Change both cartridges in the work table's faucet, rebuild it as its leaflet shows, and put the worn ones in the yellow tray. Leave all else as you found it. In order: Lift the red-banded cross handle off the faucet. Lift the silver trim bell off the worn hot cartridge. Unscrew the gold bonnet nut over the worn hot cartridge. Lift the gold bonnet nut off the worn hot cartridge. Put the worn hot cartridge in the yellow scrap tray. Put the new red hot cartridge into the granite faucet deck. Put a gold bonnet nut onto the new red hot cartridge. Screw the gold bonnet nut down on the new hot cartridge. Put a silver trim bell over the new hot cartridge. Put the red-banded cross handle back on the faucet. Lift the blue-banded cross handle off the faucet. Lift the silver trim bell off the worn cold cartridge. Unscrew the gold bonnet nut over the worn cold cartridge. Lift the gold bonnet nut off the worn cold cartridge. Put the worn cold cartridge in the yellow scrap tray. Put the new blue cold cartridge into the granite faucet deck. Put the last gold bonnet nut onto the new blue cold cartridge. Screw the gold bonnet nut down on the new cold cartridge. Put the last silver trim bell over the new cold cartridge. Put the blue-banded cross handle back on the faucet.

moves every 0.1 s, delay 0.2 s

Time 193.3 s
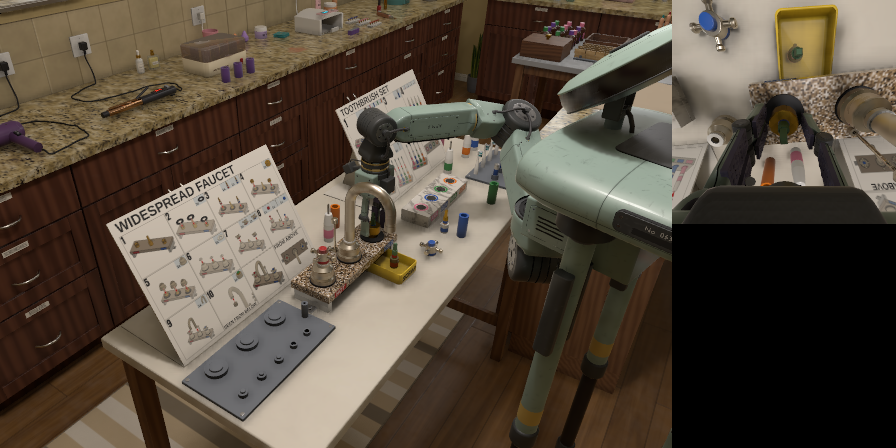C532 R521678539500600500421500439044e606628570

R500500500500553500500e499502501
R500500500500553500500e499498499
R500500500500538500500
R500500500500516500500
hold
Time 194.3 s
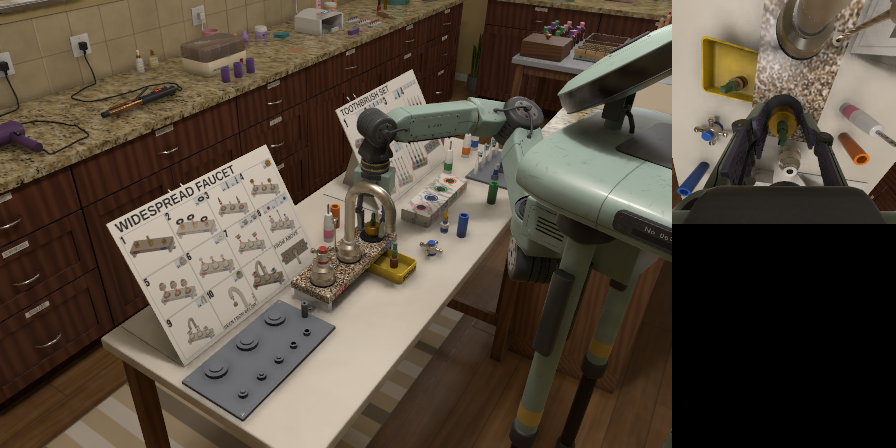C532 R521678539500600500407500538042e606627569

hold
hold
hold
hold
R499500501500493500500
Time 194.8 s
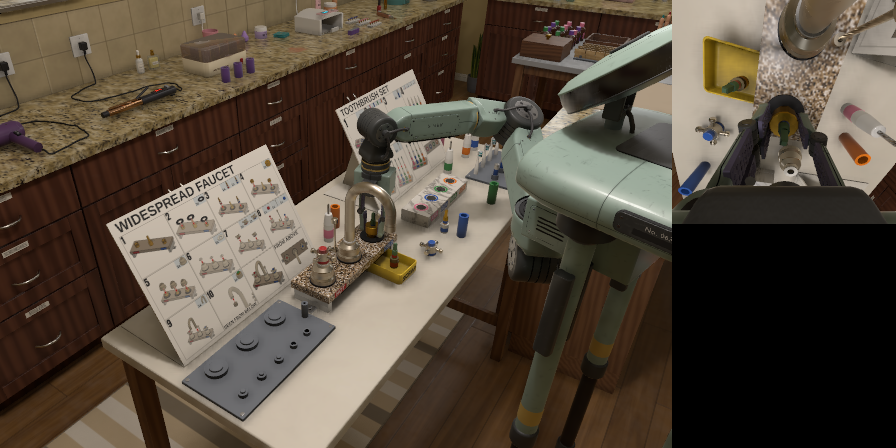C532 R522678538500600500407500538034e606627569

R499500501500473500500
R499500501500456500500e492524510
R499500501500448500500
R499500501500448500500
R499500501500448500500e497508503
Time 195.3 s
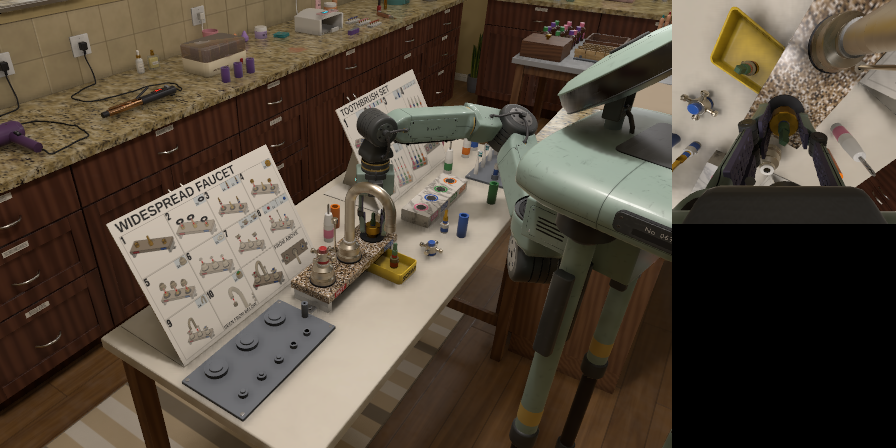C532 R522678538500600500402500482034e603635572

R499500501500447500500e501499500
R499500501500448500500e501497499
R499500501500448500500e500500500
R499500501500448500500e499502501
R499500501500447500500e499502501
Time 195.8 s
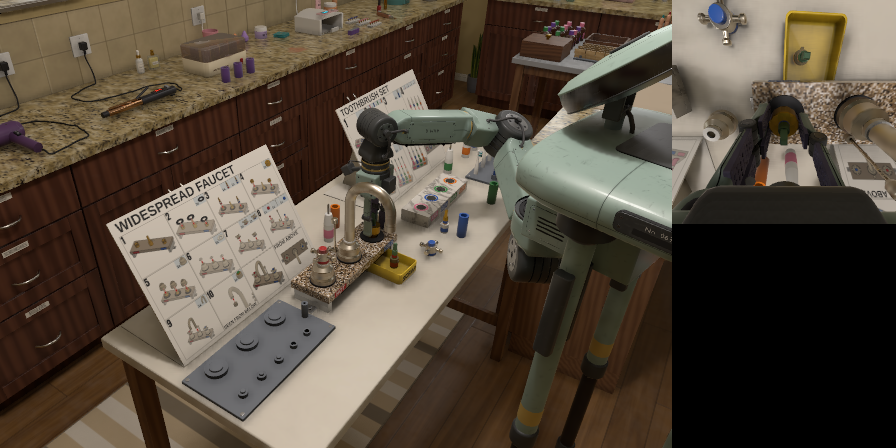C532 R522678538500600500452500412034e603636573

R499500501500446500500e500500500
R499500501500447500500e501495498
R499500501500447500500e500501500
R499500501500447500500e500500500
R499499501500446500500e498503501
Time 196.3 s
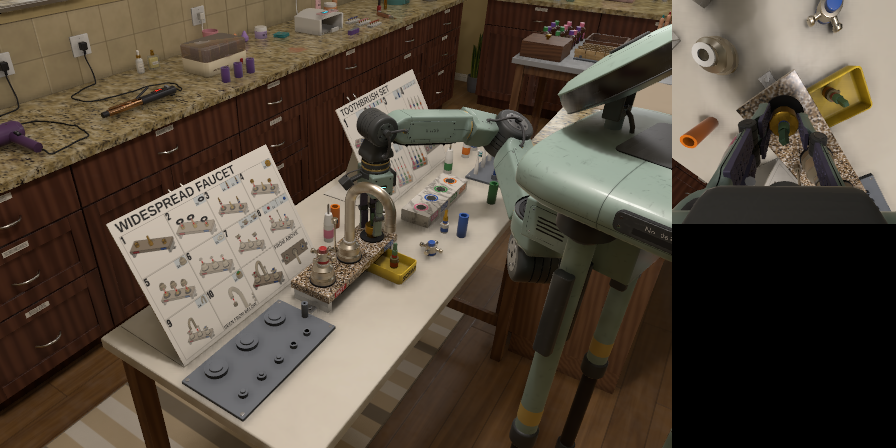C532 R522678538500600500555500416034e603637573

R499500500500447500500e500499500
R499499500500447500500e500500500
R499500501500448500500e500498499
R499499501500448500500e499502501
R499499501500449500500e500499500
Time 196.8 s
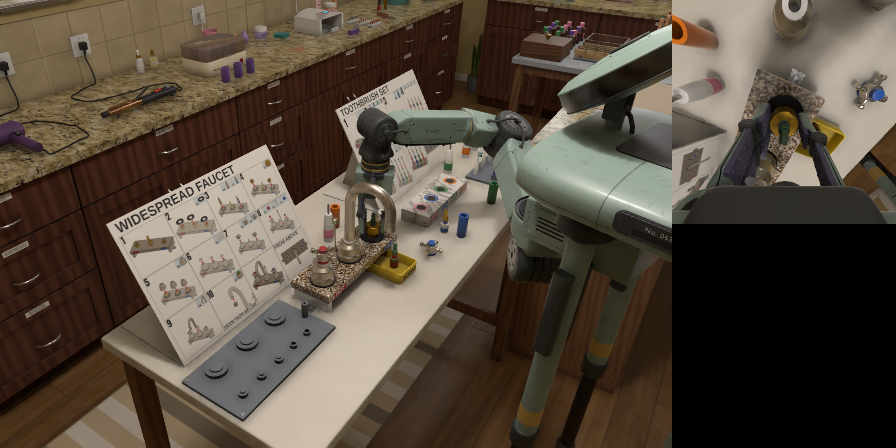C532 R522678538500600500600500492034e603637573

R499499500500448500500e498501500
R499498500500448500500e499500500
R499497500500447500500e500496499
R499497501500454500500e501493498
R499498500500474500500
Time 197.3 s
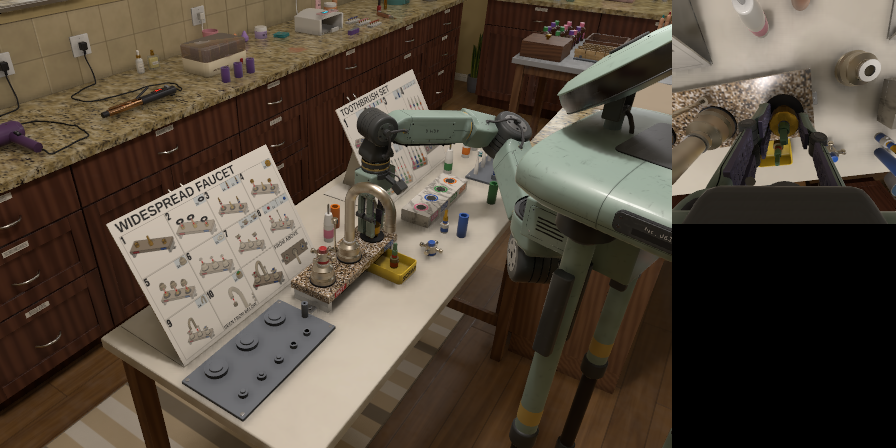C532 R521678539500600500562500578034e603637573

hold
hold
R500491500
R500480501
R500473500500500500500
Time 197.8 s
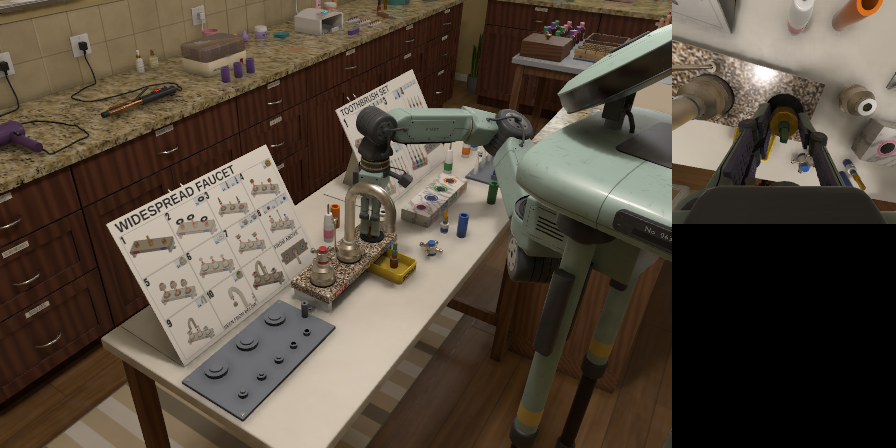C532 R521675539500600500533500594034e602635573

R501469500
R505472503
R510478508
R520487515e522497498
R529495521
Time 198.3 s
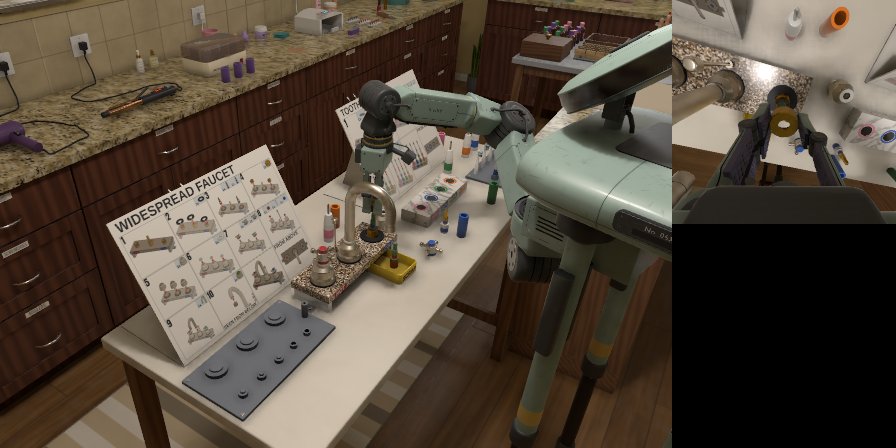C532 R523662540500600500533500594034e602630571

R534505524e542506498
R533516524e545505495
R528528520e539513497
R523538516e532521499
R516547511e528513496
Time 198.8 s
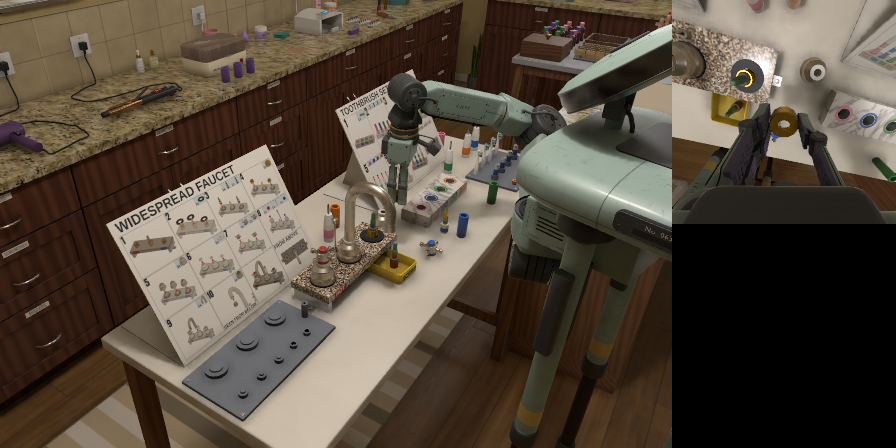C532 R539664551500600500533500594034e621632569

R509549506e520509496
R504543503
R501534501
R500522500
R500513500
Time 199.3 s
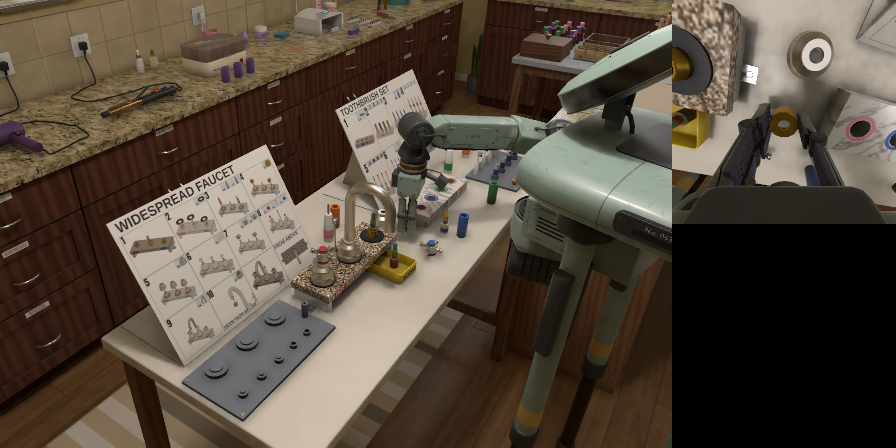C532 R545689555500600500533500594034e633640568

R500506500
hold
hold
R500500500500500500514
hold
hold
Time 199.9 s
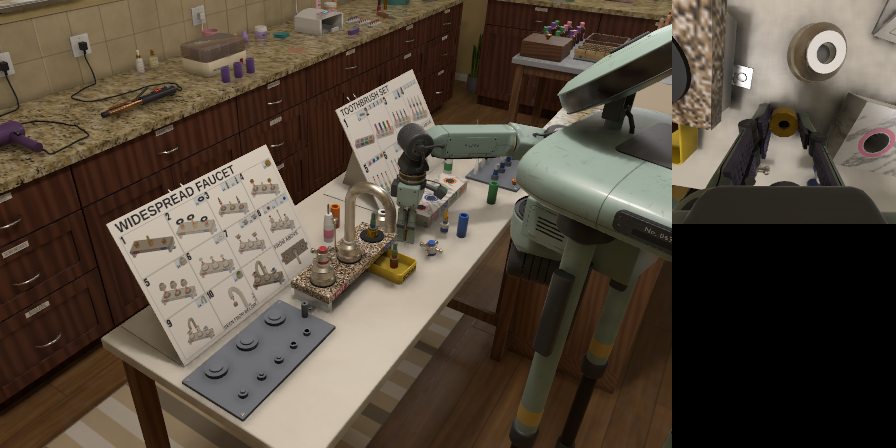C532 R545694555500600500533500594034e634644569

hold
hold
hold
R500495500
R500486500
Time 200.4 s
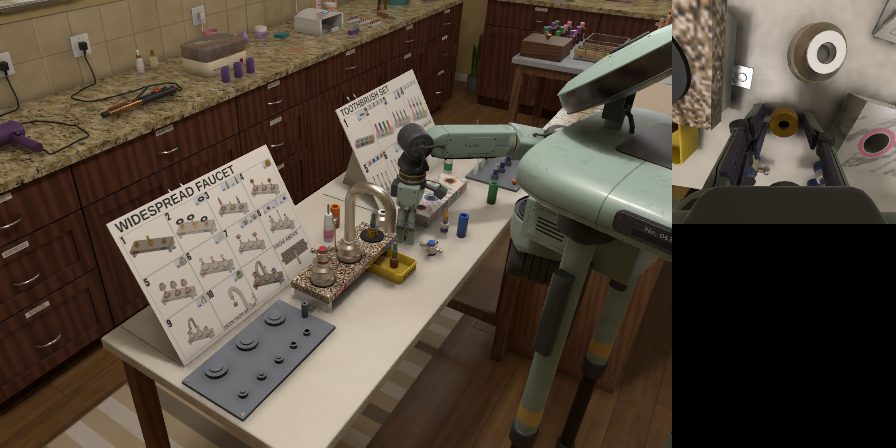C532 R545694555500600500533500594048e634644569

R500474500
R499463499
R496453497
R491447494e485470495
R484449489e479468495
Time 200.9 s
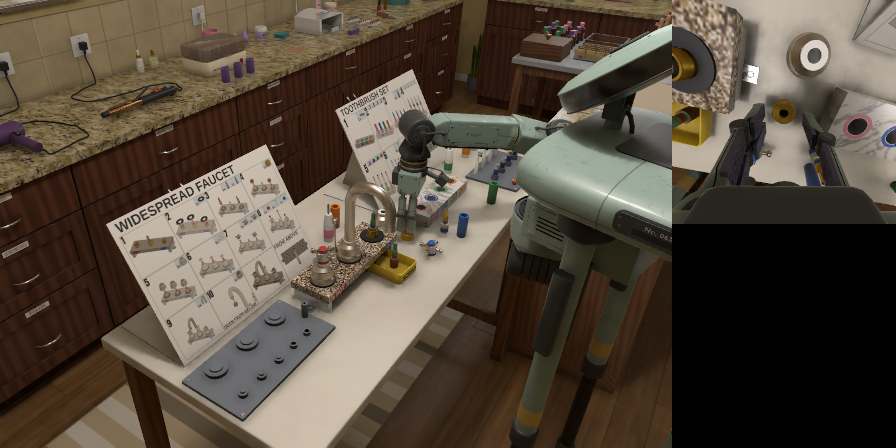C532 R545683555500600500533500594048e633639568

R478457484e472470495
R472470480e467476497
R465482476e461479497
R464494475e459491502
R469505478e462506507
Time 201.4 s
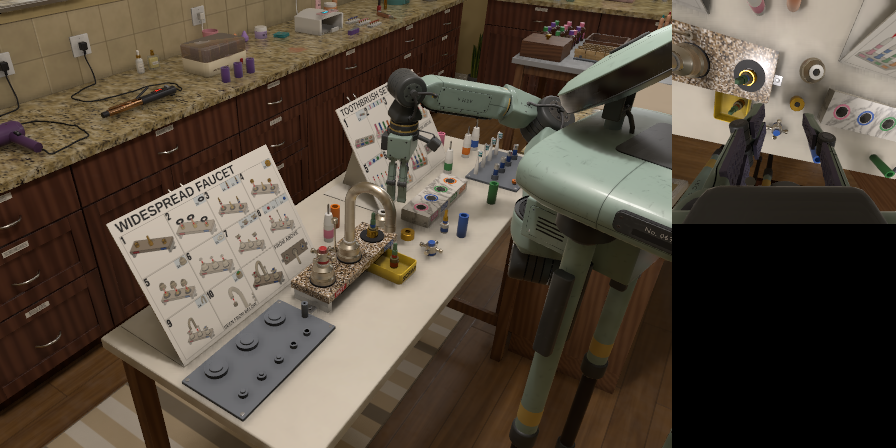C532 R536659549500600500533500594048e620624566

R479515485e474512508
R490524493e490512507
R496529497e499512506
R499530499
R500526500
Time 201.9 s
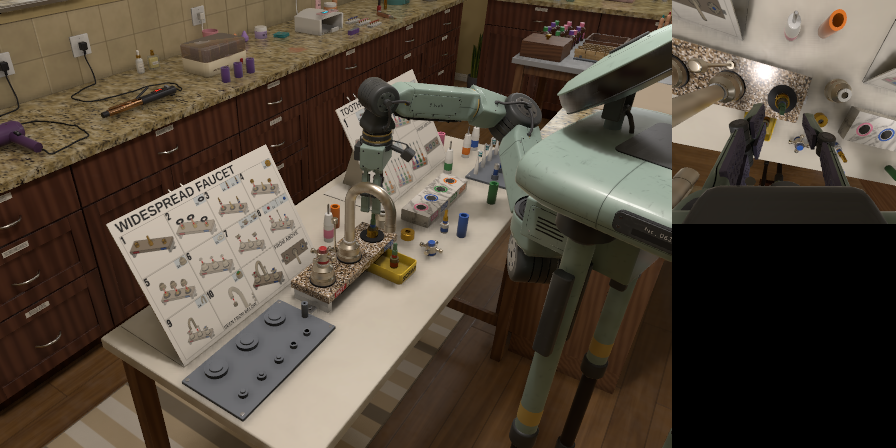C532 R522663539501600500533500594048e604625568

R500518500
R500510500
R500504500
hold
hold
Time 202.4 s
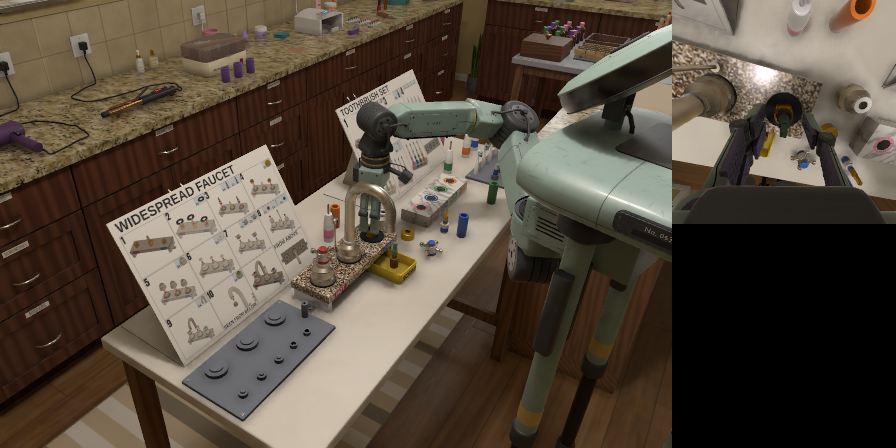C532 R521675539500600500533500594048e604630571

R501500500500500500488
R501500499
hold
hold
hold
hold
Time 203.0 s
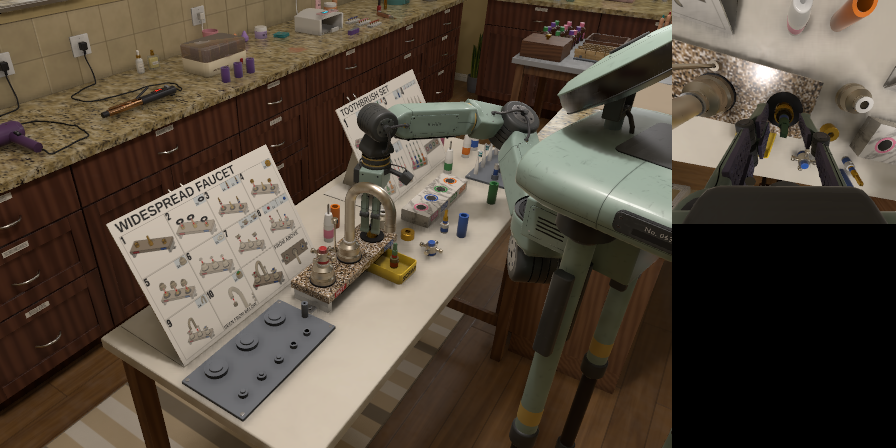C532 R522675538500600500533500594036e605630571

hold
R500500500500500500464
hold
hold
hold
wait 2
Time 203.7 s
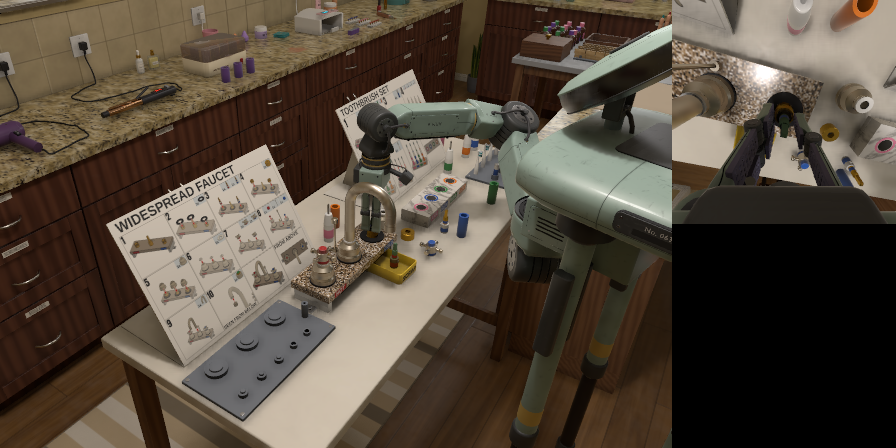C532 R522675538500600500533500594017e605630571

hold
hold
R500495500
R500485500
R501475499
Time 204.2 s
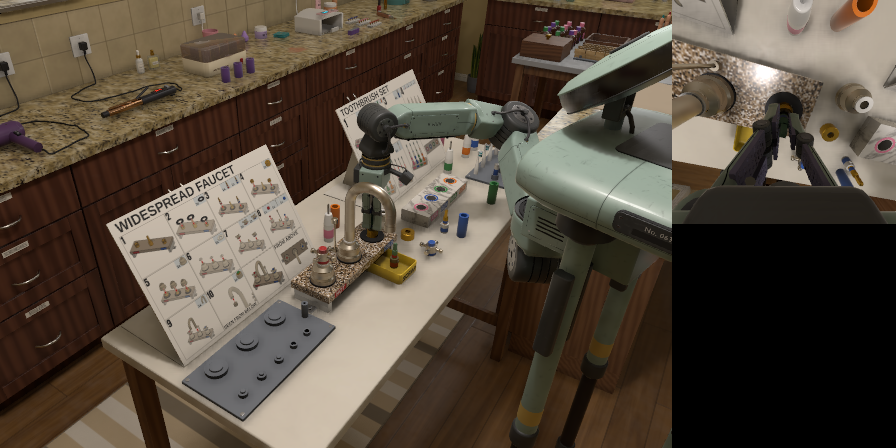C532 R522675538500600500533500594010e605630570

R503468497
R507469492
R514475485e507485493
R521485476e513488494
R528496468e516493495
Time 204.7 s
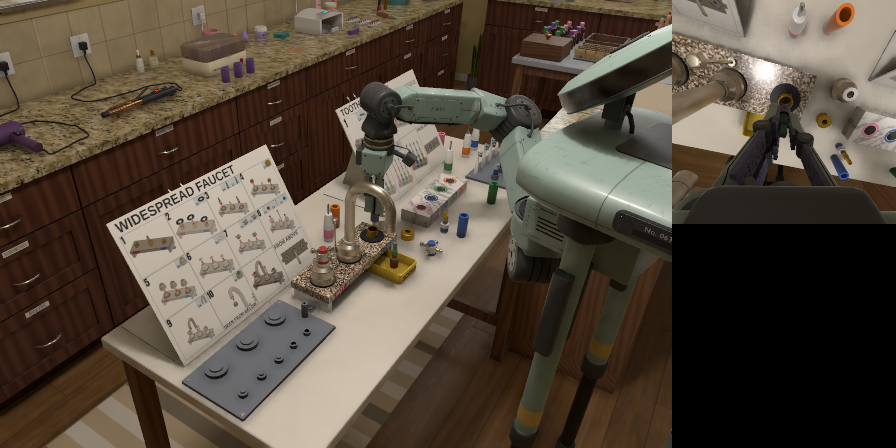C532 R524661536500600500533500594010e606623567

R528509468e516499498
R524520473
R517527480
R510531488
R506528494
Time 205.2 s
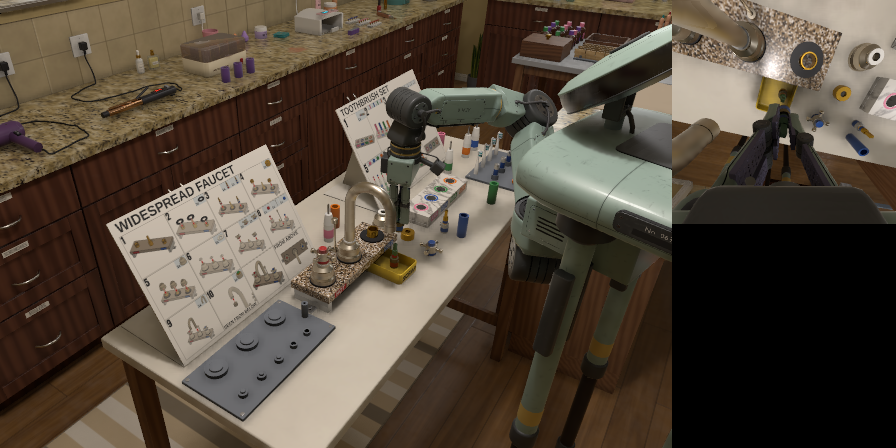C532 R537664521500600501533499594010e613623567

R503520497
R501511499e503502501
hold
hold
hold
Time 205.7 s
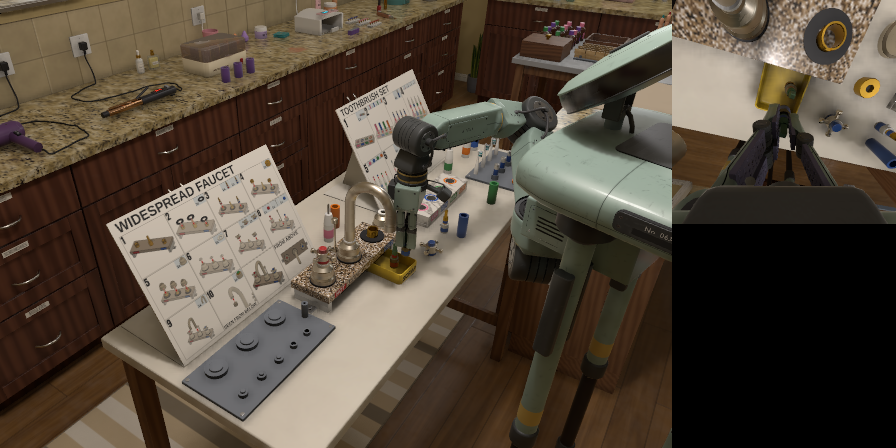C532 R539675518500600500533500594010e614626568

hold
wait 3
R500508501
R500516501
R500520500
R501519500
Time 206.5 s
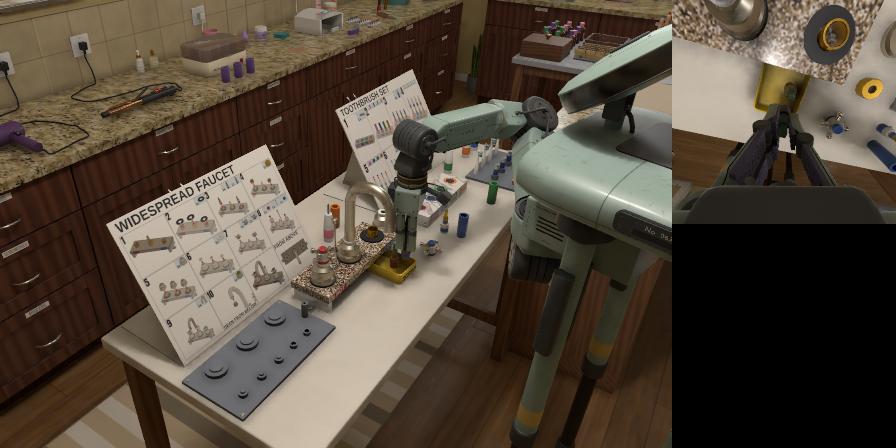C532 R539678518500600500533500594010e614627569

R501517500
R500513500
R500506500
hold
hold
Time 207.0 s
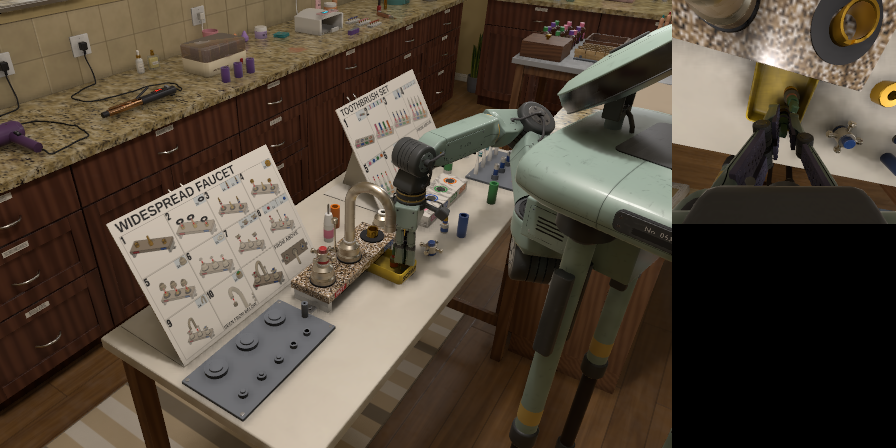C532 R540686518500600500533500594010e614630570

R500500500500500500518
hold
hold
hold
hold
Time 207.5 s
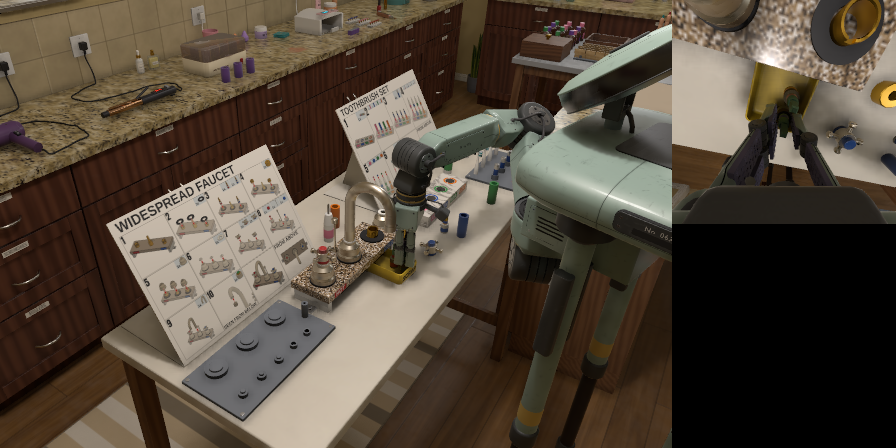C532 R540686518500600500533500594021e614630570

hold
R500494500
R500485500
R500475500e503489495
R501469501
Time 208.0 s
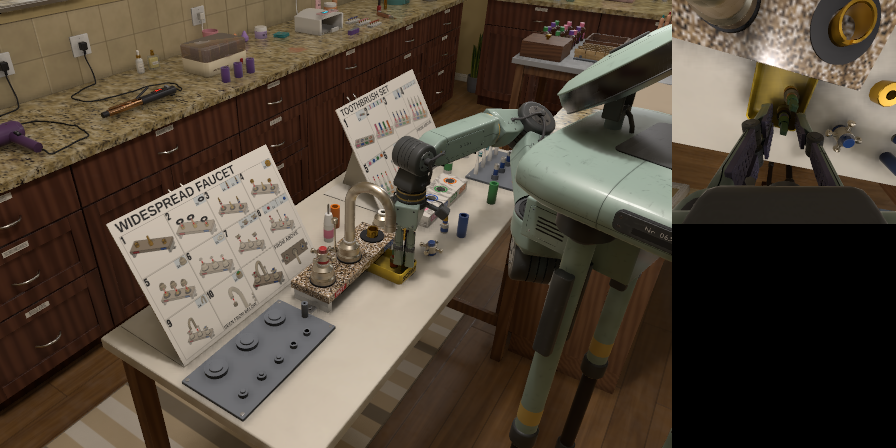C532 R540683518500600500533500594028e614629570

R504468506500501500500
R510473514500502500500
R518479526500503500500
R526484539500504500500e539515497
R533490548500505499500e547519494
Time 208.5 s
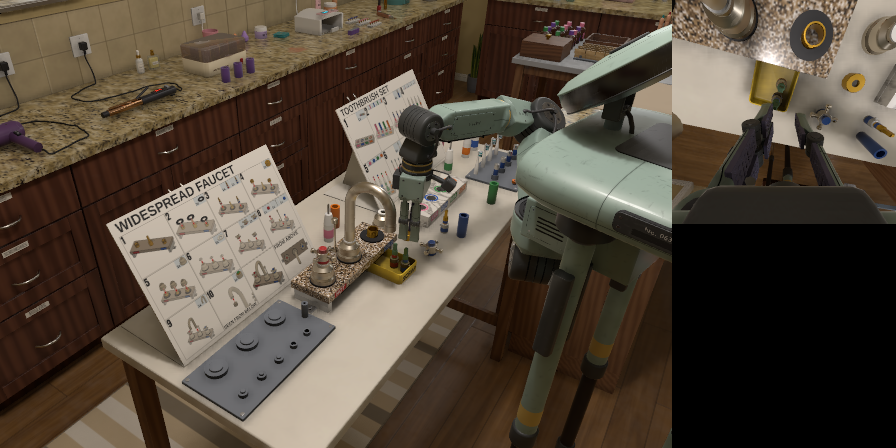C532 R543669523499600500535500594028e618626567

R535496551500506499500e553510484
R535502551500506499500e552505478
R534506550501506499500e547502475
R531512545501505500500e537508480
R524518534501504500500e525516489
